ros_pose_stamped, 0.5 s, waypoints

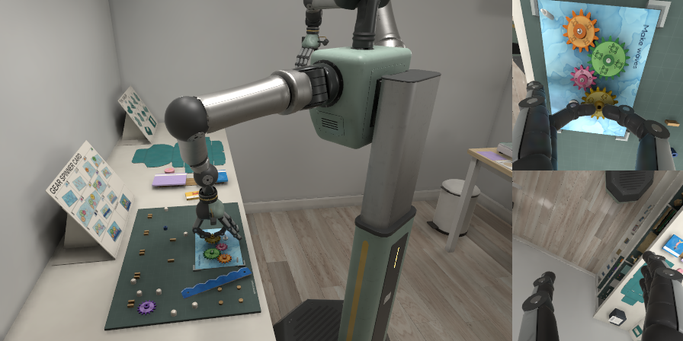R 557 -404 487, 0 0 -100, 0 100 0, 126, tips 0 -75 145, 23 74 147, 0 74 147, -23 74 147. L 279 414 37, -3 -5 -100, 55 83 -6, 8, tips 0 15 129, 23 -86 142, 0 -10 131, -23 -83 143. Base. Camera -521 987 744, 65 -63 -42, -69 -72 1
right_pose: {position: {x: 0.5569, y: -0.4040, z: 0.4875}, orientation: {x: 0.000, y: -1.000, z: 0.000, w: 0.001}}
right_gripper: {position: 0.1261}
right_thumb: {thumb_x: 0.0000, thumb_y: -0.0753, thumb_z: 0.1451}
right_index: {index_x: 0.0230, index_y: 0.0736, index_z: 0.1467}
right_middle: {middle_x: 0.0000, middle_y: 0.0736, middle_z: 0.1467}
right_ring: {ring_x: -0.0230, ring_y: 0.0736, ring_z: 0.1467}
left_pose: {position: {x: 0.2787, y: 0.4141, z: 0.0372}, orientation: {x: -0.290, y: -0.957, z: 0.027, w: 0.010}}
left_gripper: {position: 0.0078}
left_thumb: {thumb_x: 0.0000, thumb_y: 0.0154, thumb_z: 0.1290}
left_index: {index_x: 0.0230, index_y: -0.0861, index_z: 0.1418}
left_middle: {middle_x: 0.0000, middle_y: -0.0100, middle_z: 0.1309}
left_ring: {ring_x: -0.0230, ring_y: -0.0827, ring_z: 0.1431}
base: {forward: 0.0000, left: 0.0000, turn_left: 0.000}

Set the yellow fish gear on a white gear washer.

right_pose: {position: {x: 0.5569, y: -0.4040, z: 0.4874}, orientation: {x: 0.000, y: -1.000, z: -0.001, w: 0.001}}
left_pose: {position: {x: 0.2789, y: 0.4145, z: 0.0243}, orientation: {x: -0.290, y: -0.957, z: 0.027, w: 0.009}}
left_gripper: {position: 0.0000}
left_thumb: {thumb_x: 0.0000, thumb_y: 0.0116, thumb_z: 0.1271}
left_index: {index_x: 0.0230, index_y: -0.0912, index_z: 0.1376}
left_middle: {middle_x: 0.0000, middle_y: -0.0040, middle_z: 0.1278}
left_ring: {ring_x: -0.0230, ring_y: -0.0832, ring_z: 0.1428}
base: {forward: -0.0001, left: 0.0001, turn_left: 0.000}
